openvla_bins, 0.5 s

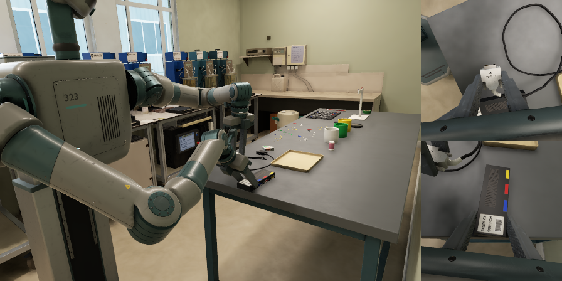R 138 154 1034, 49 59 65, 71 16 -68, 59. L 110 57 1135, -1 94 34, 77 -21 61, 38. Camera 465, -5 -96 -28

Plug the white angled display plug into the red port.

128 128 128 128 128 128 99 204 139 82 128 116 124 56
